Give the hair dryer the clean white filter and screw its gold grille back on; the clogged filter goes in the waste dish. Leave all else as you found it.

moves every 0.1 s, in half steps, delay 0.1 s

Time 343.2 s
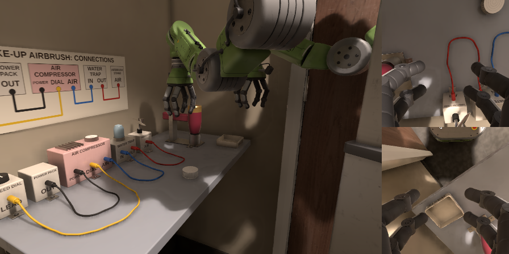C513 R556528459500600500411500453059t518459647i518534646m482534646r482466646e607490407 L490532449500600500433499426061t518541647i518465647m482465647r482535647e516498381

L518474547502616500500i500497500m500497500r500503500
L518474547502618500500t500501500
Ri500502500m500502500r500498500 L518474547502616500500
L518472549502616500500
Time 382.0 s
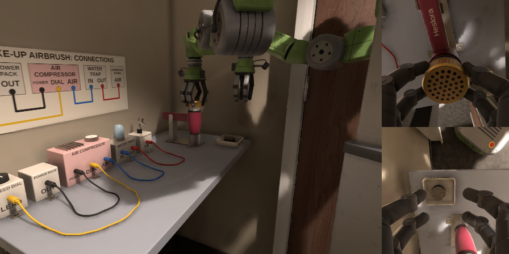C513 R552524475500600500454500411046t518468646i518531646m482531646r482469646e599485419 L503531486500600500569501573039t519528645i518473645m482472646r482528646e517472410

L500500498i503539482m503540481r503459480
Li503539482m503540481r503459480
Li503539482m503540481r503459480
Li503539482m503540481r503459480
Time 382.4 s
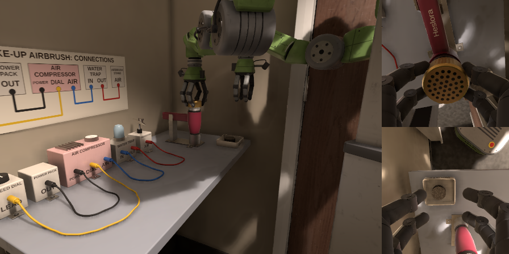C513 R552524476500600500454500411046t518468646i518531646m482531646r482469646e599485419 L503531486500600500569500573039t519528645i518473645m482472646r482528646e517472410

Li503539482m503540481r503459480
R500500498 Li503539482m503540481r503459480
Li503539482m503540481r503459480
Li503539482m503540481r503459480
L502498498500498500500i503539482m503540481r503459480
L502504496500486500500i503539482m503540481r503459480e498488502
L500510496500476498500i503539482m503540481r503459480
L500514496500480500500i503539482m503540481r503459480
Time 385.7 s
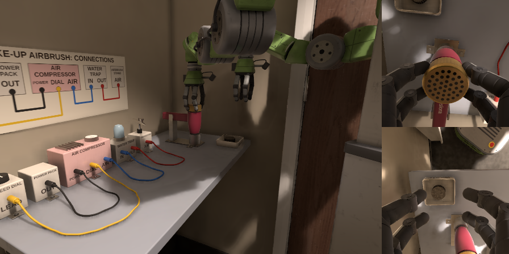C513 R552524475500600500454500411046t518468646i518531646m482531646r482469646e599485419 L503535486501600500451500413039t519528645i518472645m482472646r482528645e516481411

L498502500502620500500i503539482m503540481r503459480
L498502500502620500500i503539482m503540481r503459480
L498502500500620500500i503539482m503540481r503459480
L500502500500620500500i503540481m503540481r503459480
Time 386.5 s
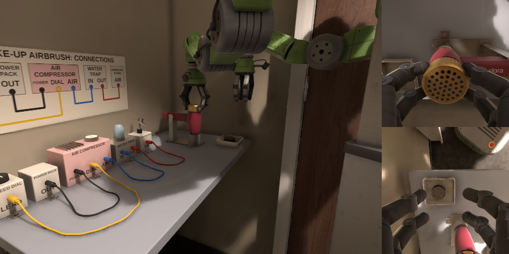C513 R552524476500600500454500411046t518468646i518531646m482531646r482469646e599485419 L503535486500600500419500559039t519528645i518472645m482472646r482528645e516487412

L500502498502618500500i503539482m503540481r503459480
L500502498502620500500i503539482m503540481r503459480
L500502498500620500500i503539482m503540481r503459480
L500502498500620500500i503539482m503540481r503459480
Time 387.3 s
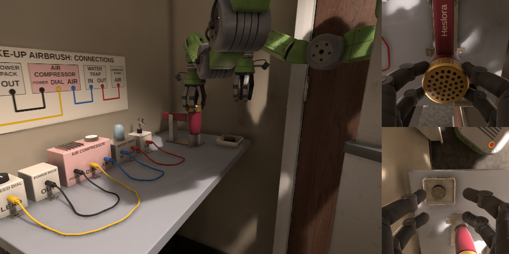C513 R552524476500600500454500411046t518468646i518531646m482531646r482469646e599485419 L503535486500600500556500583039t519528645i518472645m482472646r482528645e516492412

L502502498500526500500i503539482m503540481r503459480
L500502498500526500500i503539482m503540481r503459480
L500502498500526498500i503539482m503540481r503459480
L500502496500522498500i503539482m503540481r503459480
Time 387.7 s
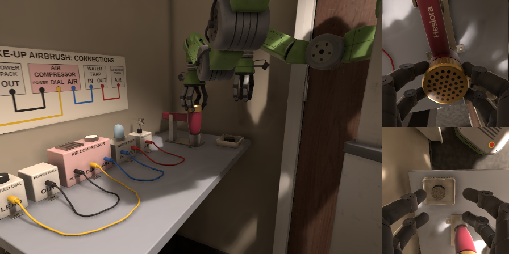C513 R552524475500600500454500411046t518468646i518531646m482531646r482469646e599485419 L503535486500600500569500572039t519528645i518472645m482472646r482528645e516493413

L500500496500512500500i503539482m503540481r503459480
Li503539482m503540481r503459480
Li503539482m503540481r503459480
Li503539482m503540481r503459480
Lt499482494i502527490m502528490r502471489
Lt500496499i501507499m501507499r501493499
Lt500501500i500499500m500499500r500501500
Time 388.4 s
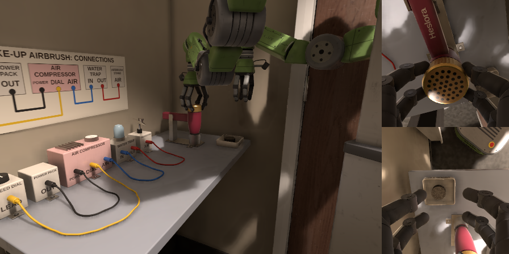C513 R552524476500600500454500411046t518468646i518531646m482531646r482469646e599485419 L503535486500600500574500567041t519529646i518472646m482471646r482530646e516496414

L502502498t500501500i500499500m500499500r500501500
Lt500501500i500499500m500499500r500501500
Lt500502500i500498500m500498500r500501500
Lt500506500i500495500m500495500r500505500
Lt499507501i500493501m500494501r500506501
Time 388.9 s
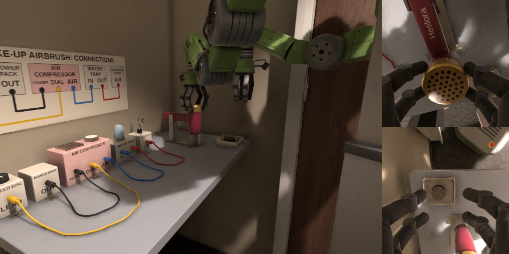C513 R552524476500600500454500411046t518468646i518531646m482531646r482469646e599485419 L503535486500600500574500567046t519531646i518469646m482469646r482532646e516496414

Lt499505501
Lt499501501i500497501r500502501
L500496496500490500500
L500496498500460500500
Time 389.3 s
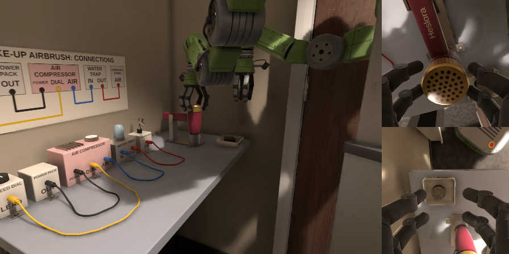C513 R552524476500600500454500411046t518468646i518531646m482531646r482469646e599485419 L503535486500600500574500567058t518537647i518463647m482464647r482537647e516497414

L500496498500428500500i500501500
L500496498500400500500e498498502
L502494498500386500500
L502494498500380500500
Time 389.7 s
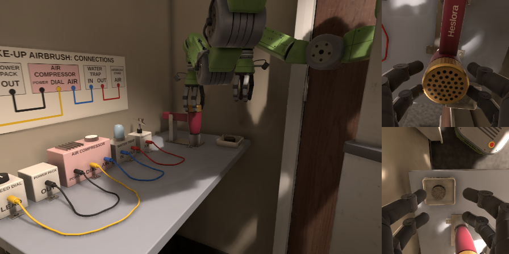C513 R552524476500600500454500411046t518468646i518531646m482531646r482469646e599485419 L503535486500600500528500596057t518536647i518463647m482463647r482537647e516496414

L502496498500378500500
L500498498500378500500e500494500
L500498498500378500500
L500498498500378500500
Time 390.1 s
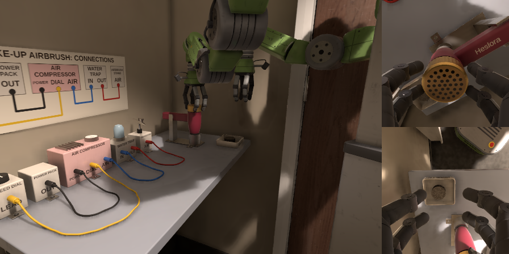C513 R552524476500600500454500411046t518468646i518531646m482531646r482469646e599485419 L503535486500600500445500583056t518536647i518463647m482463647r482537647e516495414

L500498496500378500500
L500498496500378500500e500492500
L502498498500380500500
L502498498500378500500
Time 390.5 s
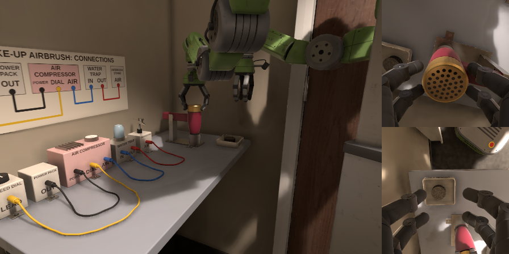C513 R552524476500600500454500411046t518468646i518531646m482531646r482469646e599485419 L503535486500600500401500512056t518536647i518463647m482463647r482537647e516493413

L502498498500378500500e500488498
L500498498500378500500
L500498498500380500500
L500498496500378500500e498488498
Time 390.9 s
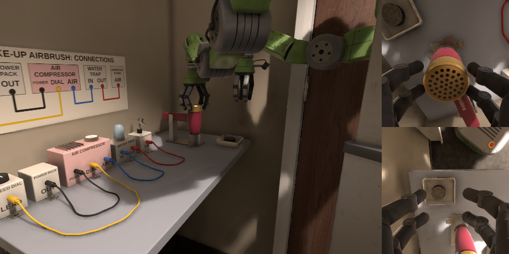C513 R552524476500600500454500411046t518468646i518531646m482531646r482469646e599485419 L503535486500600500427500432056t518536647i518463647m482463647r482537647e516491412

L500498496500378500500
L500500498500378500500
L500498498500378500500e498488500
L502498498500378500500
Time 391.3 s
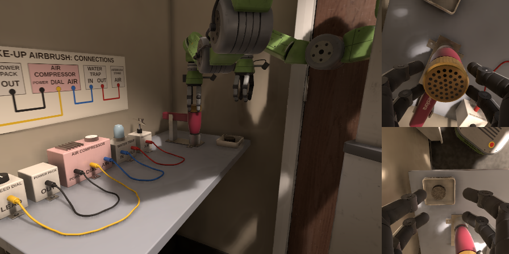C513 R552524476500600500454500411046t518468646i518531646m482531646r482469646e599485419 L503535486500600500504500400056t518536647i518463647m482463647r482537647e516488412

L500498496500378500500
L500498496500378500500
L500498498502378500500
L502498498500378500500e500486498
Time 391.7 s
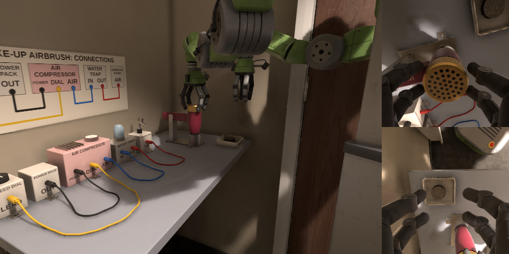C513 R552524476500600500454500411046t518468646i518531646m482531646r482469646e599485419 L503534486500600500579500439056t518536647i518463647m482463647r482537647e516484411

L502500498500378500500
L500498498500380500500
L500498498500384500500
L500498498500396500500e500488500
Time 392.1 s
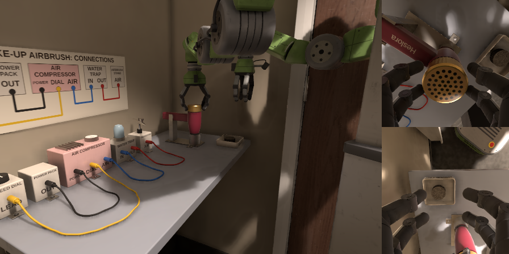C513 R552524476500600500454500411046t518468646i518531646m482531646r482469646e599485419 L503534486501600500598499520056t518536647i518463647m482463647r482537647e517481411

L502498498500418500500
L502500496500454502500
hold
L500500496500498500500
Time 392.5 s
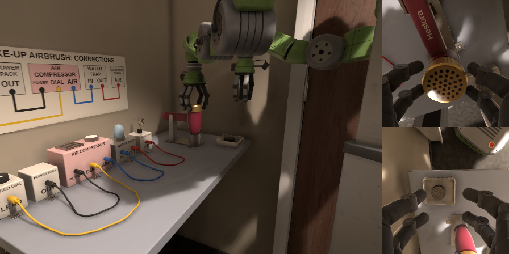C513 R552524476500600500454500411046t518468646i518531646m482531646r482469646e599485419 L503535486500600500577500563056t518536647i518463647m482463647r482537647e517479410

hold
L500498498
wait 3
L500498496
hold
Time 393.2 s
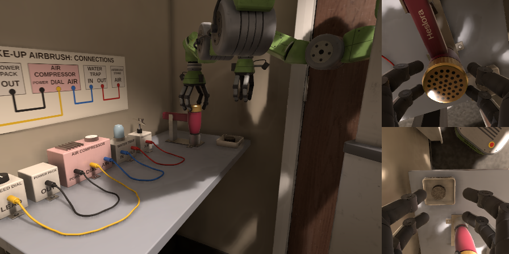C513 R552524476500600500454500411046t518468646i518531646m482531646r482469646e599485419 L503535486500600500577500563056t518536647i518463647m482463647r482537647e517479410

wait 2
Lt500496500i500504500m500504500r500496500
Lt500490500i500510500m500510500r500490500
Lt500497499i500504499m500504499r500496499
Lt500489497i500516496m500516496r500484496
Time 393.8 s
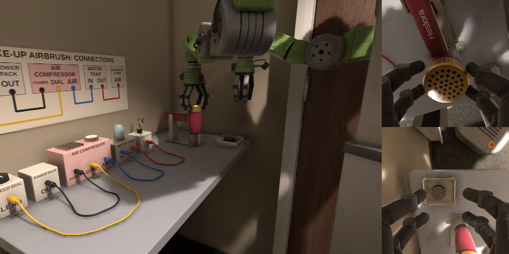C513 R552524476500600500454500411046t518468646i518531646m482531646r482469646e599485419 L503534486500600500577500563049t518532647i518467647m482467647r482533647e517479410

Lt500479493i500529489m500530489r500471489
Lt500469488i500542481m500542481r500458481
L500498498500510500500i500540482
L500498498500540500500m500539482
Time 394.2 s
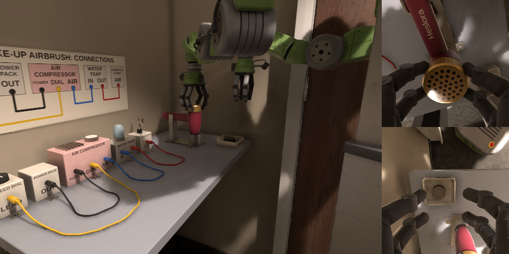C513 R552524476500600500454500411046t518468646i518531646m482531646r482469646e599485419 L503535486500600500577500563040t518528646i518472645m482472646r482529646e517479410

L500498498500574500500
L500498498500600500500
L500498498500616500500
L498498498502622500500
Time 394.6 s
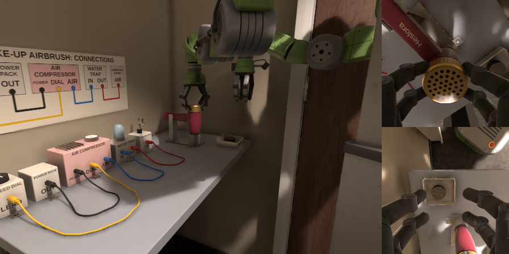C513 R552524476500600500454500411046t518468646i518531646m482531646r482469646e599485419 L503535486500600500597500523039t519528646i518472645m482472646r482528646e517480411

L498498498502624500500
L498498498500624500500
L498498498500624500500
L498498498500624500500
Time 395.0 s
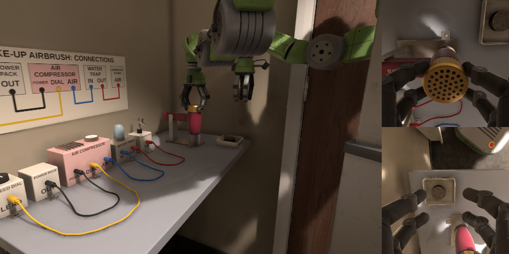C513 R552524476500600500454500411046t518468646i518531646m482531646r482469646e599485419 L503535486500600500580500440039t519528646i518472645m482472646r482528646e516484411

L498498498500624500500
L498498500500624500500
L498498498500624500500
L498498500500622500500
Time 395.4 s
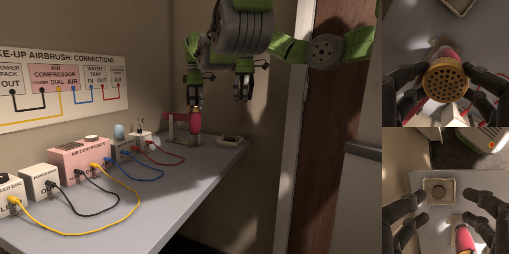C513 R552524476500600500454500411046t518468646i518531646m482531646r482469646e599485419 L503535486500600500505500400039t519528646i518472645m482472645r482528646e516486411

L498498500500622500500
L498498500500624500500
L498498498500624500500
L498498500502624500500
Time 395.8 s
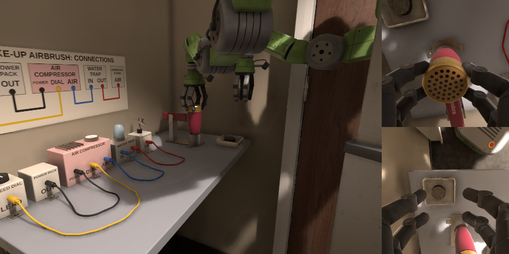C513 R552524476500600500454500411046t518468646i518531646m482531646r482469646e599485419 L503535486500600500427500432039t519528646i518472645m482472645r482528646e516489412

L498498500502624500500
L498498498500624500500
L500498498500622500500
L500498500500622500500
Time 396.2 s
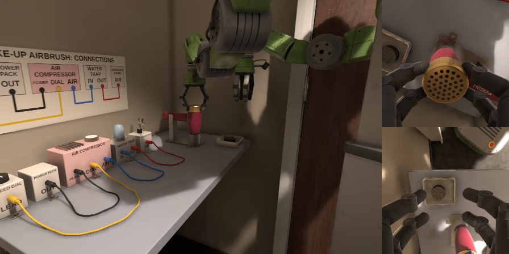C513 R552524476500600500454500411046t518468646i518531646m482531646r482469646e599485419 L503535486500600500401500514039t519527645i518472645m482472645r482528646e516491412

L500498498500624500500
L500498498500624500500
L500498498502624500500
L500498498502624500500
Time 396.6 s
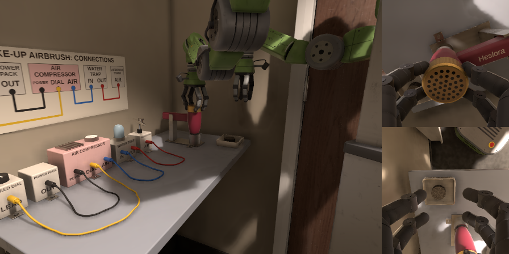C513 R552524476500600500454500411046t518468646i518531646m482531646r482469646e599485419 L503535486500600500447500585039t519527645i518472645m482472645r482528646e516493413

L500498498500624500500
L500498496500624500500
L500498498500616500500
L500498498500592500500
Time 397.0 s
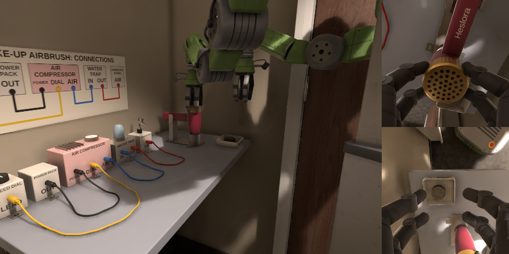C513 R552524476500600500454500411046t518468646i518531646m482531646r482469646e599485419 L503536486500600500532500595039t519527645i518472645m482472645r482528646e516495413

L500498498500562500500
L500498498502532500500
Le498510506
Lt498473489i501540482m501539482r501461482
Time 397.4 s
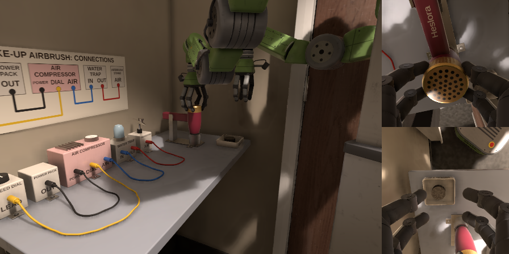C513 R552524476500600500454500411046t518468646i518531646m482531646r482469646e599485419 L503536486500600500571500571039t520527645i518472646m482472645r482528646e516496413

Li501540482m501539482r501461482
Li501540482m501539482r501461482
L500498500500506500500t499482494i501528491m501527491r501473491
Lt500496499i500507499m500507499r500493499
Lt500501500i500499500m500499500r500501500
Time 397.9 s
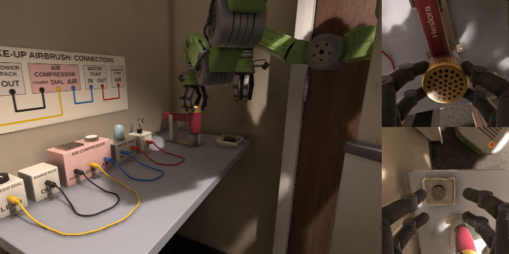C513 R552524475500600500454500411046t518468646i518531646m482531646r482469646e599485419 L503536486500600500571500571039t520527645i518471646m482472646r482528646e516496413

Lt500501500i500499500m500499500r500501500
Lt499502500i500499500m500499500r500501500
Lt499502500i500499500m500499500r500502500
Lt499508500i500494500m500494500r500506500
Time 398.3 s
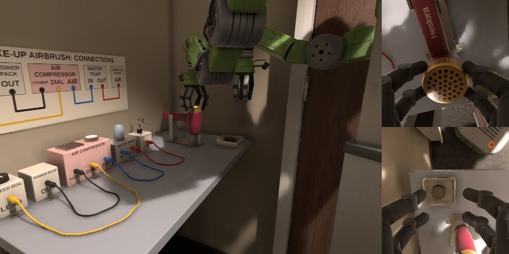C513 R552524476500600500454500411046t518468646i518531646m482531646r482469646e599485419 L503535486500600500572500569045t520529646i518469646m482469646r482531646e516496414

Lt499511500i500492500m500491500r500509500
Lt499508500m500491500
Lt499503500m500496500r500504500
L500494496500498500500t499500501
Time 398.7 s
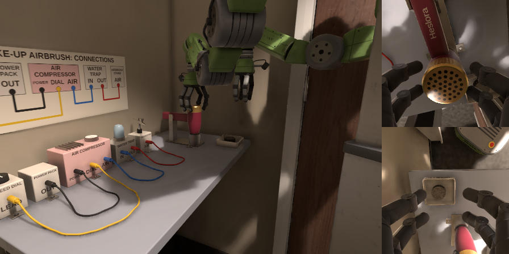C513 R552524476500600500454500411046t518468646i518531646m482531646r482469646e599485419 L503536486500600500572500569061t519539646i518462646m482461646r482539646e516496414

L500478498500488500500
L500462496500482500500
L493454489500480500500
L488456481500484500500
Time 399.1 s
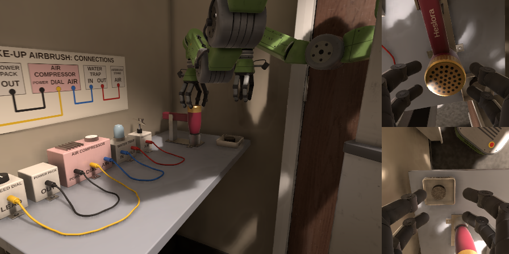C513 R552524476500600500454500411046t518468646i518531646m482531646r482469646e599485419 L503531486500600500566500575062t518539647i518461646m482460646r482539646e516495414

L484454477500484500500
L471460460500484500500
L448470430498478500500
L431480409500476500500
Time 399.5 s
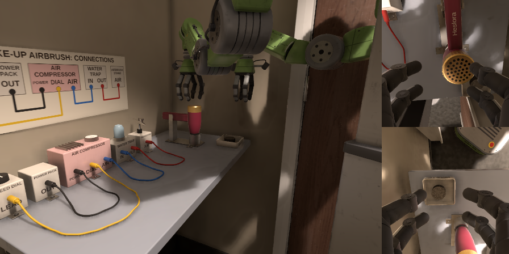C513 R552524476500600500454500411046t518468646i518531646m482531646r482469646e599485419 L498523480500600500557500582062t518539647i518461646m482460646r482539646e514489411

L424484402500474500500
L424486404500476500500
L431486413498478500500
L442488428498482500500
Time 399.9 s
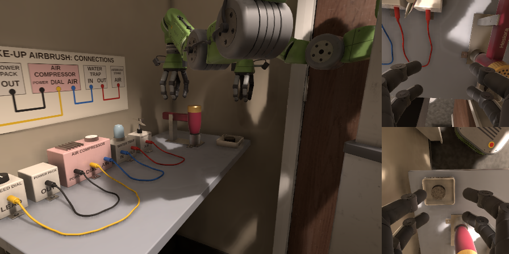C513 R552524475500600500454500411046t518468646i518531646m482531646r482469646e599485419 L483520460500600501541499591062t518539647i518461646m482460646r482539646e511486395

L460490449498486500500
L475494468
hold
hold
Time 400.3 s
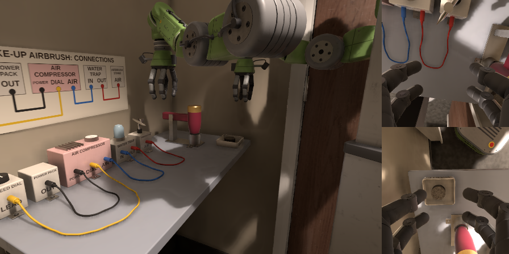C513 R552524476500600500454500411046t518468646i518531646m482531646r482469646e599485419 L475518451500600501534499594062t518539647i518461646m482460646r482539646e509484387

hold
hold
L502498498500498500500
hold
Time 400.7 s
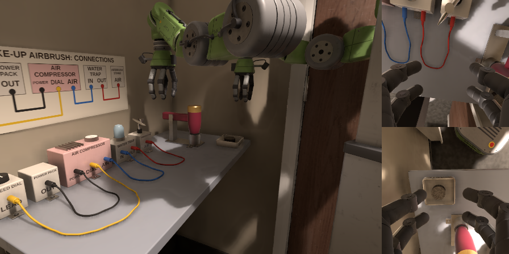C513 R552524476500600500454500411046t518468646i518531646m482531646r482469646e599485419 L475518451500600500534500594062t518539647i518461646m482460646r482539646e509483387

hold
hold
hold
hold
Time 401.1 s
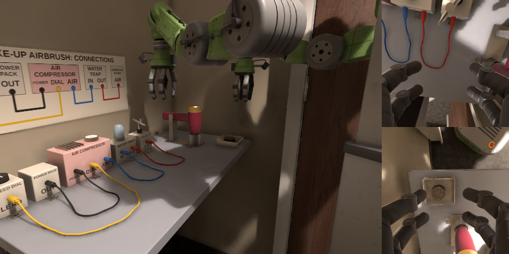C513 R552524476500600500454500411046t518468646i518531646m482531646r482469646e599485419 L475518451500600500533500594062t518539647i518461646m482460646r482539646e509483387

hold
hold
hold
hold
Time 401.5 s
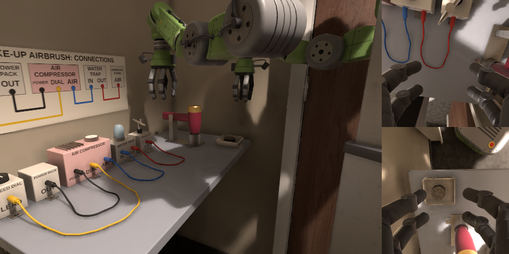C513 R552524476500600500454500411046t518468646i518531646m482531646r482469646e599485419 L475518451500600500533500594062t518539647i518461646m482460646r482539646e509483387

done
